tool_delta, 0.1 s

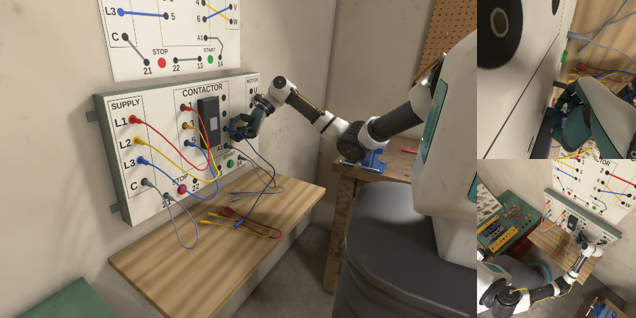R -40 275 867, -91 2 -42, 4 100 -3, 1, tips 15 35 106, 18 57 108, 6 45 62, -10 43 55, -22 42 51. Base. Camera 549, -1 41 91, 100 2 0

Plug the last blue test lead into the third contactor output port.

R504499503500500500499t504514493i503485490m500499501r500500500l500500500 B500500500
